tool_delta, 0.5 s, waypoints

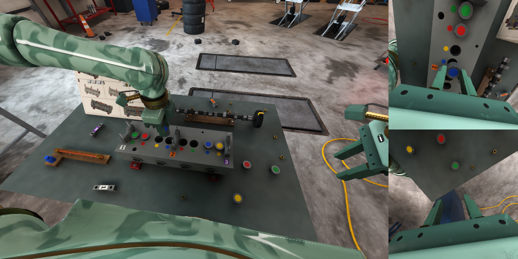R 372 314 121, -1 100 0, 47 1 88, 50. L -103 355 266, -1 100 1, 15 -1 99, 32. Base. Camera 529, 0 80 59, 100 0 0

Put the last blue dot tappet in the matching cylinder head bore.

R501500500 L498498531500499500490 B500500500
